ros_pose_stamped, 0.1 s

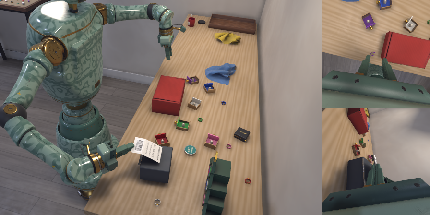R 519 -457 127, 62 78 -6, 8 2 100, 0. L 509 156 182, 18 0 -98, 5 -100 1, 34. Base. Camera 765 -1054 854, -17 75 -64, 96 26 4
right_pose: {position: {x: 0.5186, y: -0.4568, z: 0.1266}, orientation: {x: 0.257, y: 0.682, z: 0.653, w: 0.207}}
right_gripper: {position: 0.0003}
left_pose: {position: {x: 0.5092, y: 0.1555, z: 0.1823}, orientation: {x: 0.996, y: 0.024, z: 0.088, w: 0.002}}
left_gripper: {position: 0.0340}
base: {forward: 0.0000, left: 0.0000, turn_left: 0.000}

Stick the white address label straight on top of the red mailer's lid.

right_pose: {position: {x: 0.5086, y: -0.4479, z: 0.1490}, orientation: {x: 0.256, y: 0.682, z: 0.653, w: 0.207}}
right_gripper: {position: 0.0001}
left_pose: {position: {x: 0.5094, y: 0.1556, z: 0.1822}, orientation: {x: 0.996, y: 0.024, z: 0.088, w: 0.002}}
